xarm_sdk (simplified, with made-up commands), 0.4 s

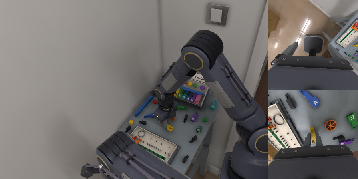R 367 -395 34, 1 1 -100, -64 -77 -1, 15. L 444 38 264, 0 0 -100, 0 -100 0, 110. Base. Camera 324 285 901, 18 -71 -68, -98 -13 -12
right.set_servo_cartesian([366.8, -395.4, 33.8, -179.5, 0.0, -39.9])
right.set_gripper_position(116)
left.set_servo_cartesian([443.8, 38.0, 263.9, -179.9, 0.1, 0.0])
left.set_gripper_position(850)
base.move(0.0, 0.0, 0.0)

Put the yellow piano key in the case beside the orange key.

right.set_servo_cartesian([403.9, -357.9, 54.0, -179.8, 0.4, -66.2])
right.set_gripper_position(63)
left.set_servo_cartesian([443.9, 38.1, 263.9, -180.0, 0.0, 0.0])
